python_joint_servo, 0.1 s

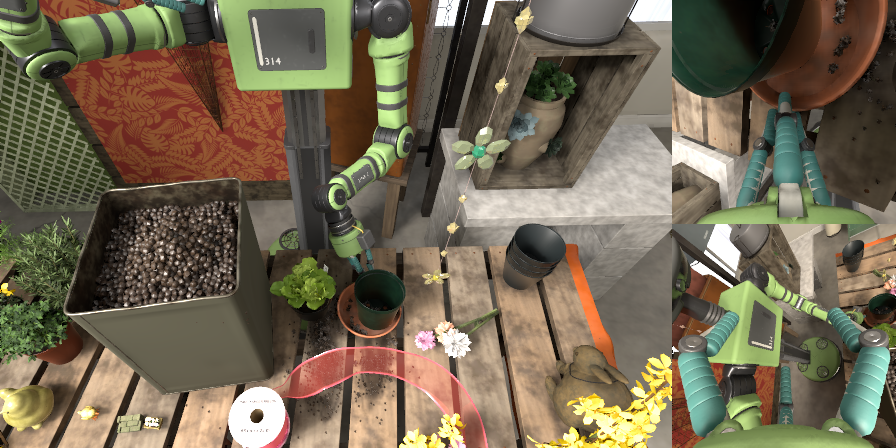R joints 97 46 -43 94 -30 94 -29, 329 -103 644, -35 80 -48, 93 37 -5, 102. L joints 9 10 -37 98 -21 -93 60, 461 169 29, 42 39 -82, 47 -87 -18, 18. Torso joints 890. Camera 970 96 867, -63 0 -78, 1 100 -2
right.servo_j([1.688, 0.796, -0.754, 1.647, -0.527, 1.638, -0.500])
right.gripper.move(0.102)
left.servo_j([0.162, 0.170, -0.646, 1.717, -0.374, -1.623, 1.041])
left.gripper.move(0.018)
torso.move(0.890)

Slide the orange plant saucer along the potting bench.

left.gripper.move(0.000)
